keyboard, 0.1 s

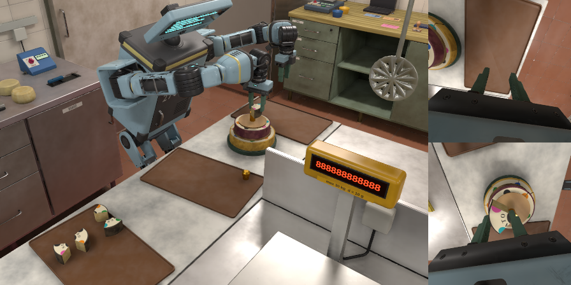R 169 799 1513, 0 100 0, -85 0 53, 40. L 319 791 1790, 0 100 0, 63 0 78, 44. Base. Camera 1003, 0 54 84, 100 1 0

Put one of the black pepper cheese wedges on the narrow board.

R> x3 B 1 16 -1.4
